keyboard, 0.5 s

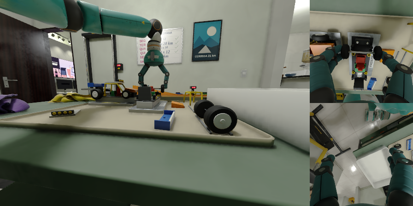R 304 -243 -58, 0 100 0, -83 0 56, 126, tips 0 -75 146, 12 74 147, -12 74 147. L -5 -8 481, -1 100 0, 99 1 -16, 89, tips 0 54 146, 12 -52 147, -12 -52 147. Base. Head 34 9. Camera 935, 0 15 99, 100 0 0

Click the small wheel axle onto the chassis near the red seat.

L> f9 w1 l1 x15
